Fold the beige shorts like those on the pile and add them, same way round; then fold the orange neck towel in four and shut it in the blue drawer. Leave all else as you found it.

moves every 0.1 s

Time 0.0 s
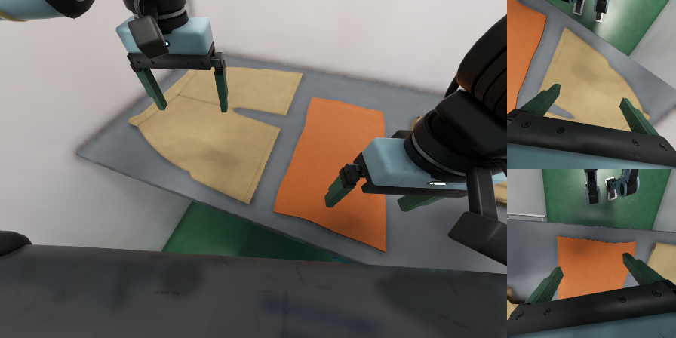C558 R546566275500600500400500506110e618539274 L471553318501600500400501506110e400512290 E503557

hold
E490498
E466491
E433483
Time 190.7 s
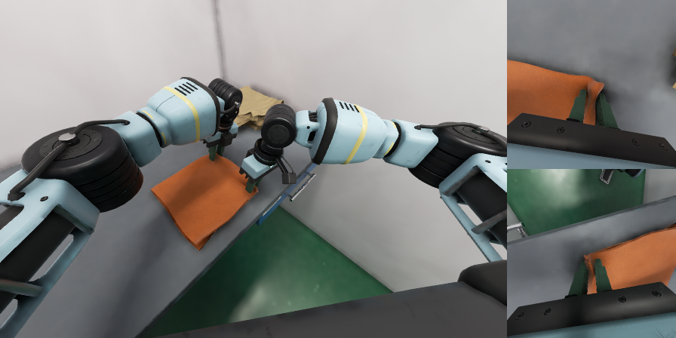C548 R498602323472596497433478429015e587552303 L467603355474597498567520571020e443545289 E492548

L498504499
hold
hold
R500504500499500500490 L497504498499500501490
R499504499499500500490 L497504497498500502490
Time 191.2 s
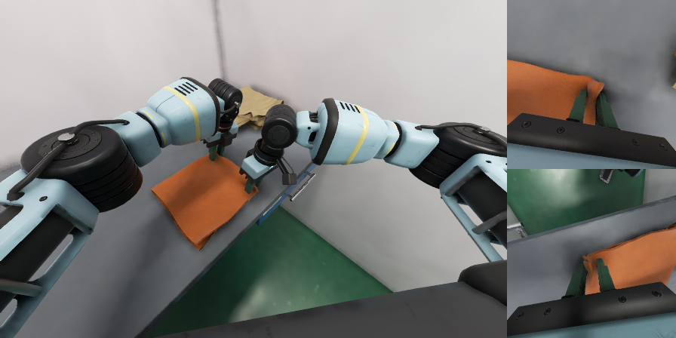C548 R498602322472596497433478429015e587552303 L467603355474597498567520571020e443545289 E492548

R499504498499500500493 L497504498498500502490
R499504499499500500493 L499504500499500501494
R500504500499500500494 L499504500500500500494
R500506499500500499495 L499505500500500500495
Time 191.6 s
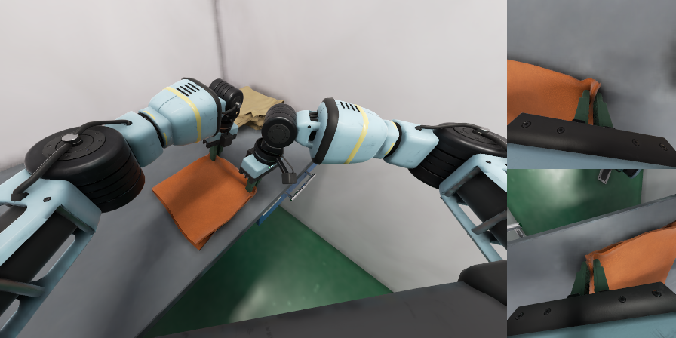C548 R497602322471596496433477429009e587552303 L466603354472596496567522571009e444545289 E492548

R501506499500500499500 L499505501500500500495
hold
R501507500
L500505501500500499500
hold
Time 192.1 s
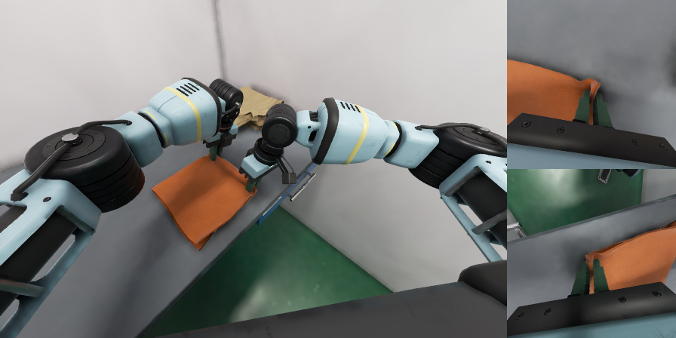C548 R497602322471596496433477429008e587552303 L466603354472596496567522571009e444545289 E492548

hold
hold
Re498511499
Re498518498
R500505499e497517498 L500504501
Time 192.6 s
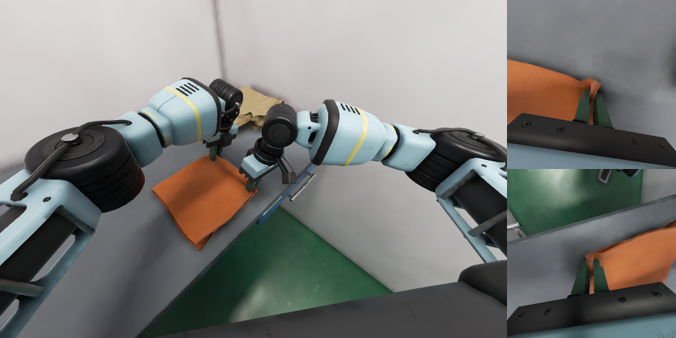C548 R498602322471596496433477429008e587555302 L466603354472596496567522571009e444545289 E492548

R500501499500499498500e495508500 L499499500
R498497497501499496500 L497493498501500498500
R496493495502499495500 L494490495503500496500
R493489492504500495500 L491487492504500495500
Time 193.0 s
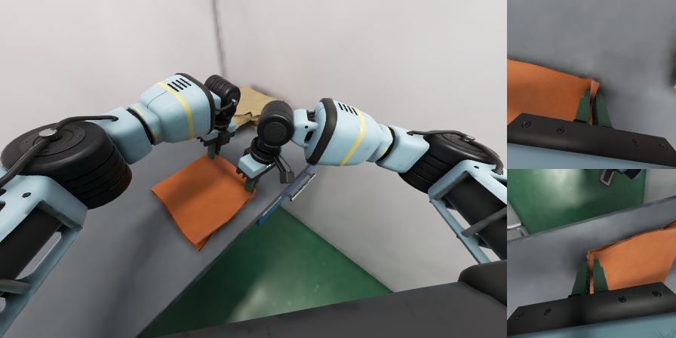C548 R497599321475597497433480428007e584555303 L465600353475597498567519571008e437543289 E492548

R490485490506500495500 L490485490505500495500
R489483488507500494500 L489484489506500494500
R488484487508500493500 L488485487507500493500
R487484486508500492500 L487484487508500492500
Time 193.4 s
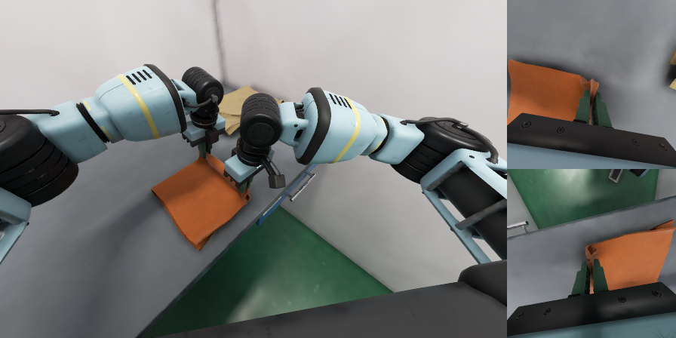C548 R492593316483598507432493427007e577550305 L460594348483598507569507573008e418539286 E492548

R487485486508500492500 L487485486508500492500
R487487486508499492500 L486487485508500492500
R486490485509499492500 L486490485508500491500
R485492485509500491500 L485493485509500491500
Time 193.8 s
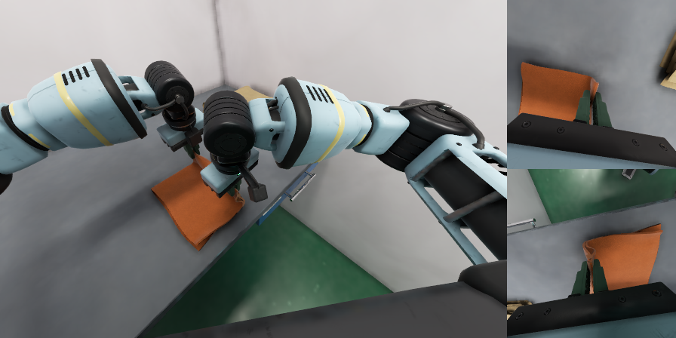C548 R486587310494598519433510427007e565543306 L455588342494598519568490572008e400538279 E492548

R485496484509500491500e467485499 L485498485509500491500
R486500484509500492500e465478496 L486501485508500491500
R487504485509500492500e465478494 L487504485508500492500
R487507486509500492500e466485493 L487507486508500492500
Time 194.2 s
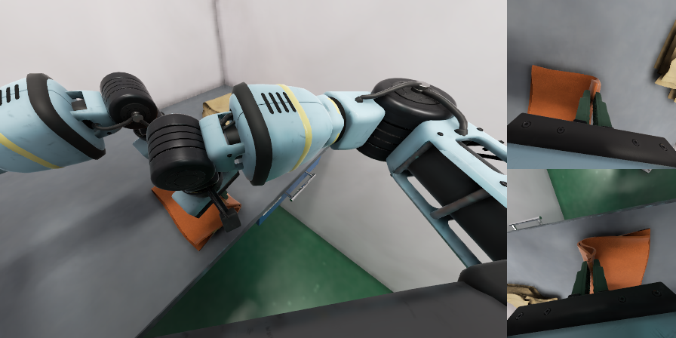C548 R480587303507595531435528430007e551535305 L449588335506595532566472570007e385541269 E492548

R487510485508500492500e466502493 L486511486508500492500
R487511486508500493500 L487512487508500492500
R488512487507500493500 L489512488508500493500
R489512488507499494500 L490512488507500494500
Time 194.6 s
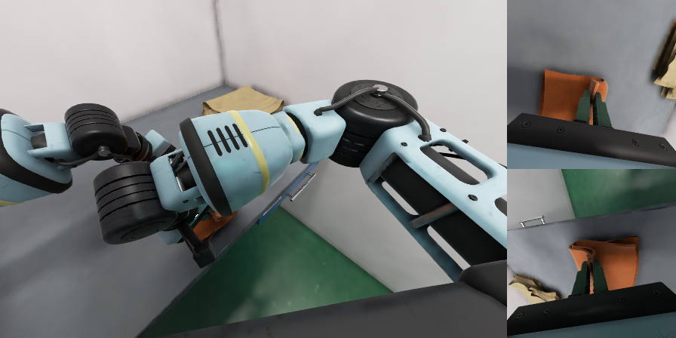C548 R474591297517589542439543434007e536535301 L443592329517589543562457566007e374546257 E492548

R491512490506499495500 L491512490505500495500
R493511492505500495500 L492511492504500495500
R495508494504500496500 L494509494504500496500
R496506494e489508495 L496507495503500497500
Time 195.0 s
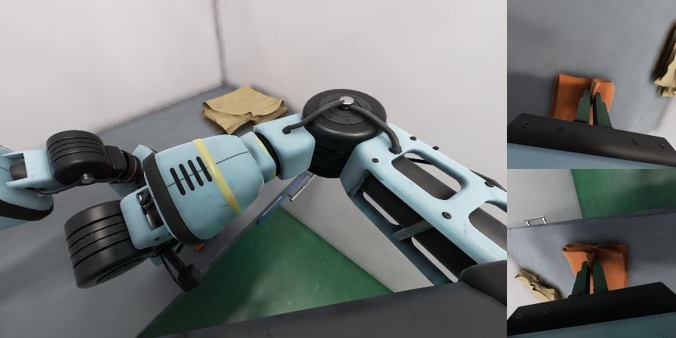C548 R471596293523584549442552437007e528537298 L440597326523584549559448563007e368550249 E492548

R498503496501500499500e495508498
hold
L500500500
hold
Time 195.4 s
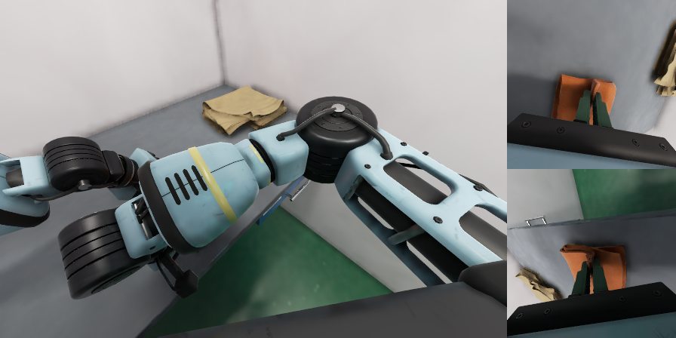C548 R471597292523584549443553437007e526539297 L439597325524584549558447562007e367550247 E492548

hold
hold
Re500508500
R499500500e500516500
Re501519500
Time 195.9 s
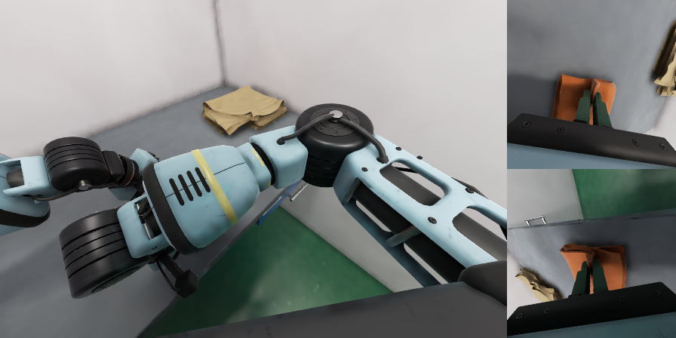C548 R470597292523584549443553437007e527543298 L439598325523584549558447562007e367550247 E492548

R499500499 L499500499501500500500
R497499498501500500500 L497500497
R495499497 L496500495
R496499496501500500500 L496500496
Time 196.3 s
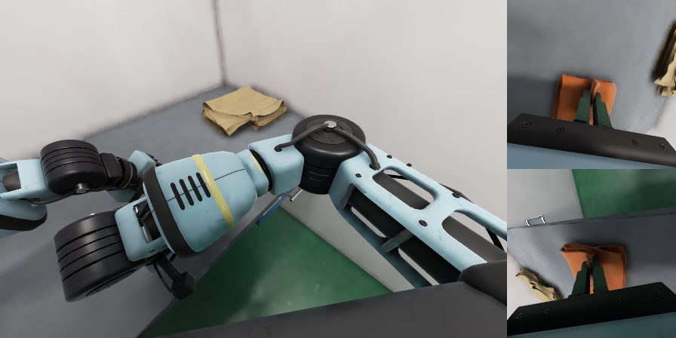C548 R469597292523584550442553438007e526546297 L438598324523583550558447562007e367551246 E492548

R497500497 L498500497
L499500499
hold
hold
hold
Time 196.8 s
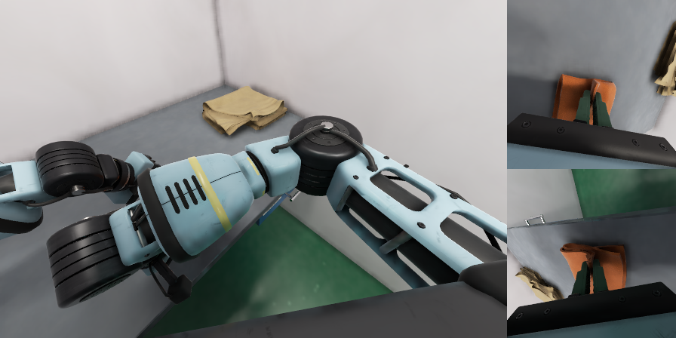C548 R468597291523583550442553438007e525546297 L437598323523583550558447562007e366550245 E492548

R500496499500500501519e499491500 L500496499500499501519
R499492498499500502500e501486501 L499492497499499502500
R498491497497500503500e502487501 L498492496497500503500
R496493496495500504500e504490502 L496494496495500504500
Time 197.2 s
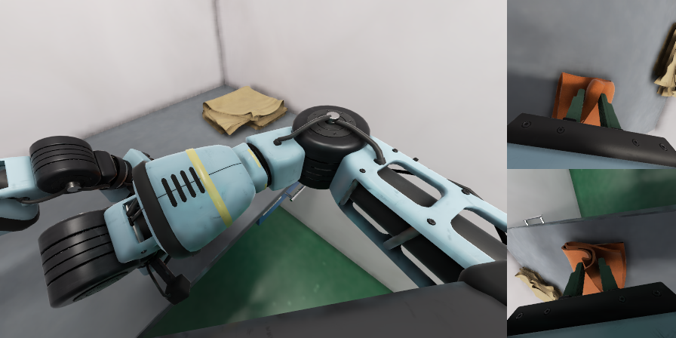C548 R468594290521585548441550437026e525541297 L437595322521585548559450563026e366549246 E492548

R496494496494500505500e506492503 L496494497494500505500
R496494496494500506500e508494504 L496493496494500506500
R498495498496500504500e504496502 L498494497496500504500
Re502499501
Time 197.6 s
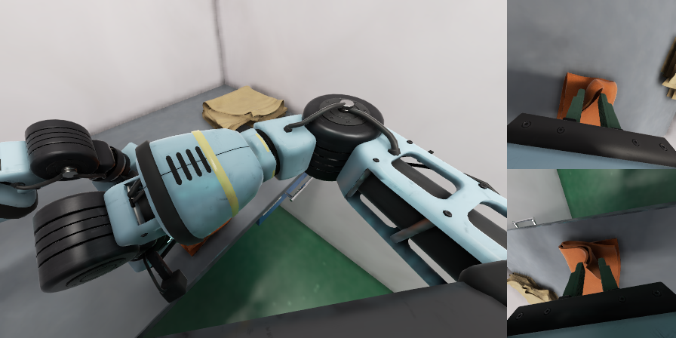C548 R466592289514590542438541433026e528538298 L435592320515590542562459567026e367546248 E492548

hold
hold
hold
hold
R499494498496501503524e506489502 L498494499496500503534
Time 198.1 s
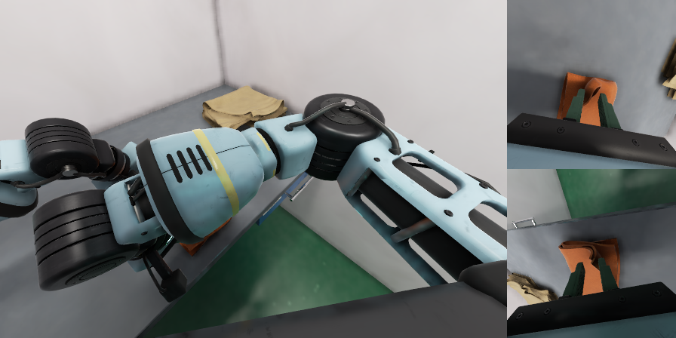C548 R466591289514590541438541433026e528538298 L436592320514590542562459567026e368546249 E492548

R497486497492501506500e512482504 L497487498492500507500
R498480499491500508500e516480505 L499480499490500509500
R500479500490500509500e522482507 L500479500490500509500
R502479501490500509500e524487507 L501478502491500509500e518480522
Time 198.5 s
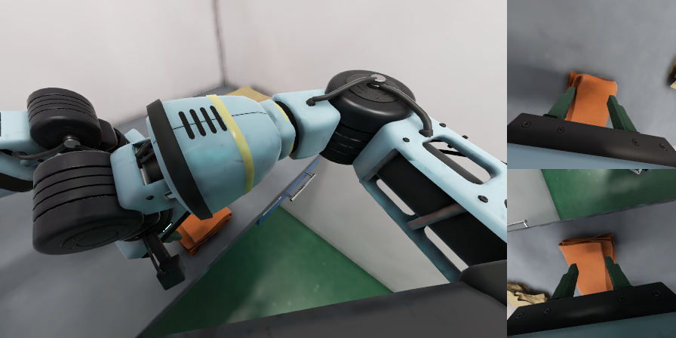C548 R466584288504595530434525429050e534530300 L435585320504595530566475571060e372540256 E492548

R503480503491500508500 L503480503491500508500
R504484504492500507500 L505483504492500507500
R504488505493500506500 L504488504493500507500
R502494503496500504500 L503493503
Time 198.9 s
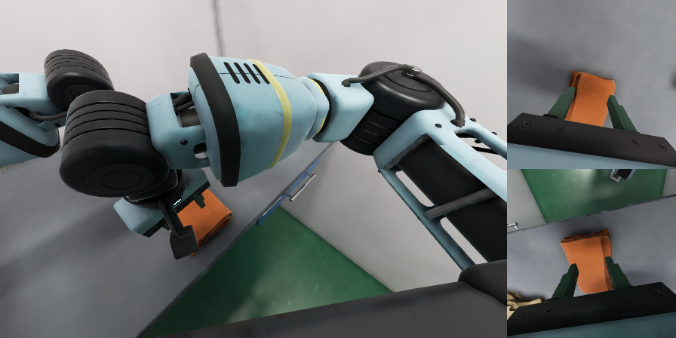C548 R467577289493598518432509427050e543530303 L436578322493598518568492573060e380534264 E492548

R501498501
L499500500
L499500500500500500500
hold
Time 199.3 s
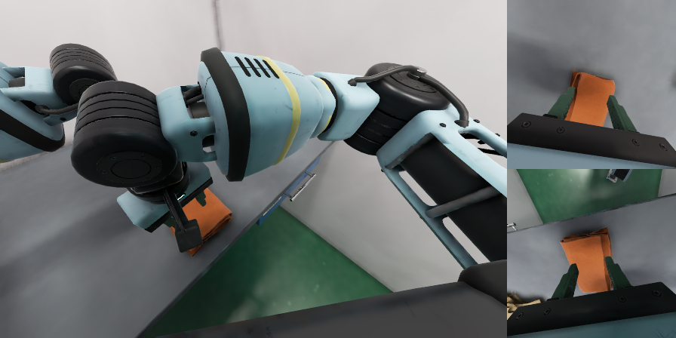C548 R468577290492598517432507427050e545531304 L437578322492598517568493573060e381534265 E492548

L499500500
L496500499 B500498499
L494500498500499500500 B500496498
L493500498 B500495497
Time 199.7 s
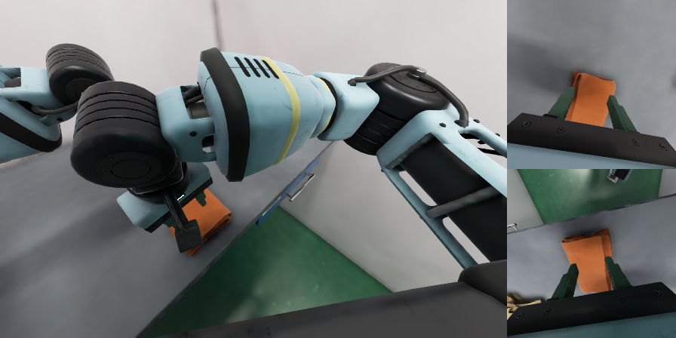C548 R468577290492598517432507427050e545531303 L435578322492598517568493573060e380534264 E492548

L491500497 B500494496
L488500496500499500500 B500492495
L487500496 B500491494
L486500495500499500500 B501490494
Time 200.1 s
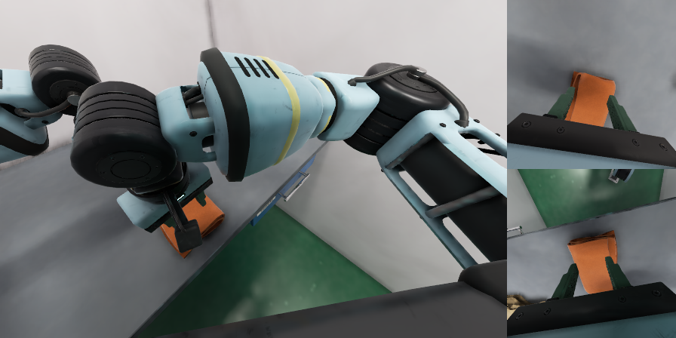C548 R468577290492598517432507427050e545531303 L430578320492598517567493574060e377534261 E492548

L484500494500498500500 B501489493
L481500494 B500488493
L480500493500498500500 B500487492
L479500492 B500486492
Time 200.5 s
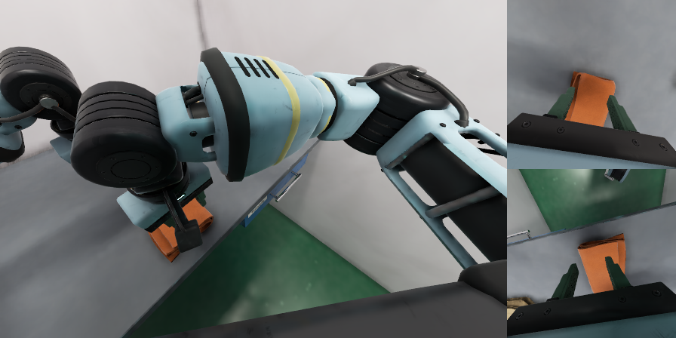C548 R468577290492598517432507427050e545531303 L422578317491598517565493576060e372535255 E492548

L478500493499498500500 B500486491
L477500492499498500500 B500485490
L476500491500498500500 B501484490
L475500490500498500500e488498480 B501483490
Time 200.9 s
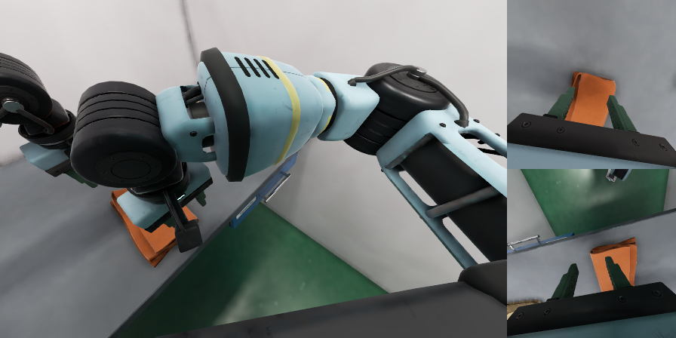C548 R468577290492598517432507427050e545531304 L412578314491598516563493578060e367536248 E492548

L476500491500498500500 B500483490
L475500490500498500500 B500483489
L475499489500498500500 B500483489
L475500489500498500500 B501483489
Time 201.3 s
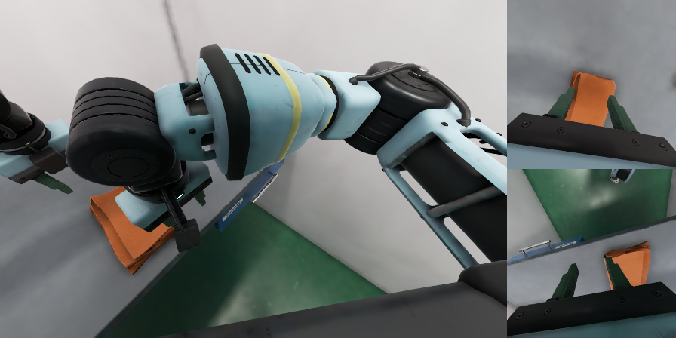C548 R467576289492598517432507427050e545530303 L402577309491598516560493579060e363536238 E492548

L476501489500498501500 B501484490
L476501489500498501500 B500484490
L476500489500498500500 B500484490
L477499489500498500500 B500484490
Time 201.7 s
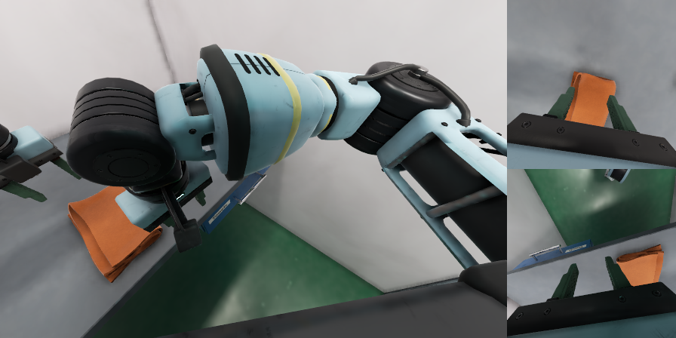C548 R468576289492598517432507427050e545530303 L391577305490598516558493581060e359537230 E492548

L479500490499498500500 B501485491
L479501491499498500500 B501486491
L480501491500498500500 B500486492
L482500491500498500500 B500487492
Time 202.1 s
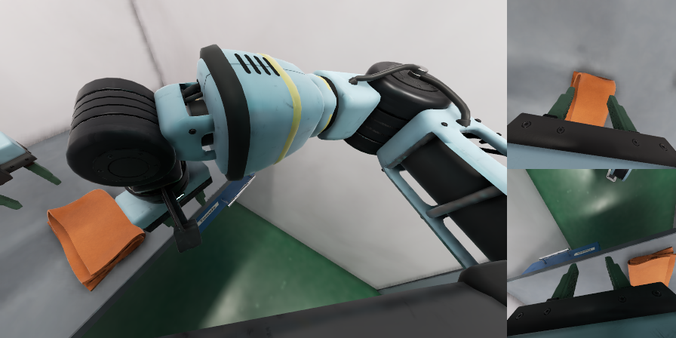C548 R468576289492598517432507427050e545530303 L382577300489598515556493583060e358538222 E492548

L484499491500498500500 B500488493
L485500493 B500490493
L486501494500499500500 B500491494
L488500494 B501492495
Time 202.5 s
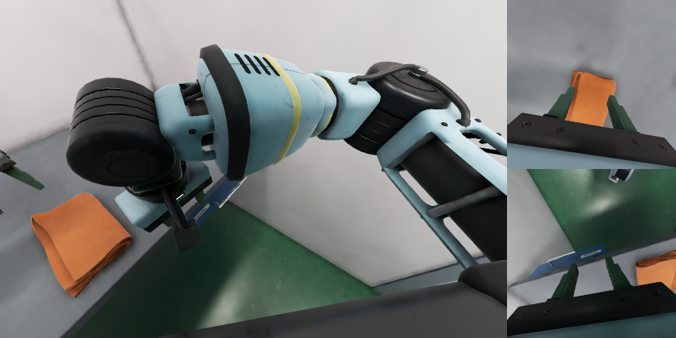C548 R468576289492598517432507427050e545530303 L376577297489598515554493584060e356539217 E492548

L490500494500499500500 B501493496
L492500496 B500494497
L494500497500499500500 B500496497
L496500497 B500497498
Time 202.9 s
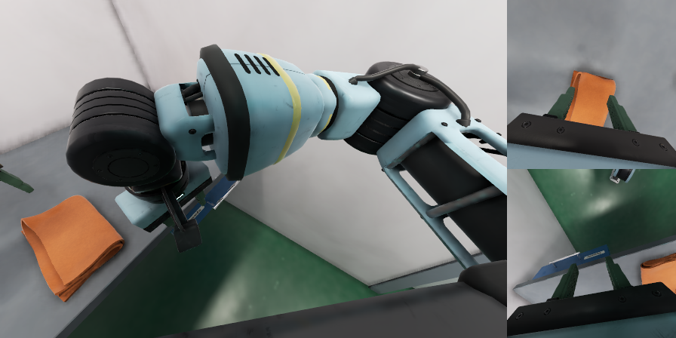C548 R467576289492598517432507427050e544530303 L372577295489598515553493585060e356539215 E492548

R499500500 L497500499
hold
hold
R500501501501499500490 L500500500500501500500
